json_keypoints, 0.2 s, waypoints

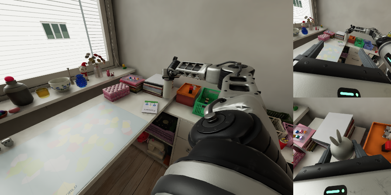R 405 -789 188, 45 -67 -58, -83 -56 0, 62. L 315 62 365, 24 -97 -7, -97 -24 -3, 110. Camera 92 -74 473, 50 -70 -51, -82 -58 0
{"right": {"points": [350.5, -708.8, 258.3, 438.8, -766.5, 188.0, 371.4, -812.3, 188.2]}, "left": {"points": [285.6, 178.0, 373.7, 251.6, 46.3, 363.0, 377.7, 77.5, 367.5]}}

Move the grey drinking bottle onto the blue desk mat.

{"right": {"points": [348.8, -663.7, 261.8, 437.2, -715.4, 189.7, 381.8, -760.8, 189.9]}, "left": {"points": [292.6, 161.9, 354.5, 258.7, 30.1, 343.9, 384.8, 61.4, 348.4]}}
